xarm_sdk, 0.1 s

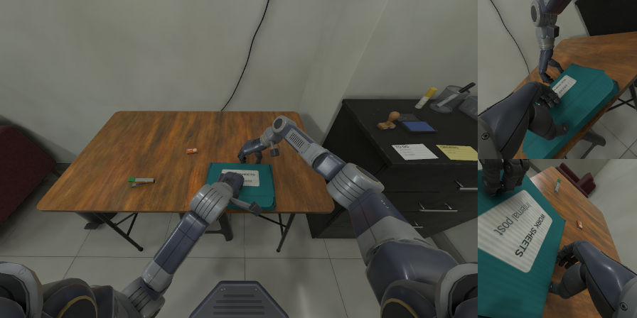R 625 -52 37, 0 0 -100, 15 99 0, 39, tips 15 20 124, 21 74 125, 4 74 125, -12 74 121, -28 76 110. L 432 9 97, 16 -5 -99, -94 28 -17, 43, tips 15 -17 125, 21 -75 125, 4 -74 125, -12 -75 122, -28 -77 109. Base. Head 0 48. Camera 112 0 638, 67 0 -75, 0 -100 0
right.set_servo_cartesian([625.3, -51.5, 37.3, 179.9, 0.1, 171.4])
right.set_gripper_position(349)
right.move_thumb(14.6, 19.6, 124.4)
right.move_index(20.9, 73.9, 125.3)
right.move_middle(4.3, 74.2, 125.1)
right.move_ring(-12.3, 74.4, 121.2)
right.move_little(-28.0, 76.3, 109.6)
left.set_servo_cartesian([432.5, 8.6, 96.7, -170.3, -0.1, -106.8])
left.set_gripper_position(379)
left.move_thumb(15.3, -16.6, 124.8)
left.move_index(21.1, -74.8, 125.2)
left.move_middle(4.0, -73.9, 125.2)
left.move_ring(-12.4, -74.9, 121.5)
left.move_little(-27.8, -77.0, 109.3)
base.move(0.0, 0.0, 0.0)
head.move(0.0, 48.0)

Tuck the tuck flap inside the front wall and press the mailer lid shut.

right.set_servo_cartesian([625.2, -51.5, 37.1, 179.9, 0.1, 171.4])
right.move_thumb(14.8, 19.7, 124.4)
right.move_index(21.1, 73.2, 125.1)
right.move_middle(4.3, 74.3, 125.1)
right.move_little(-28.0, 76.4, 109.6)
left.set_servo_cartesian([437.2, 8.9, 92.8, -165.6, 0.0, -106.8])
left.set_gripper_position(261)
left.move_thumb(14.4, -19.4, 123.8)
left.move_index(21.1, -74.0, 125.2)
left.move_middle(4.0, -73.6, 125.3)
left.move_little(-27.7, -77.2, 109.3)
base.move(0.1, 0.0, 0.0)
head.move(-0.1, 48.1)
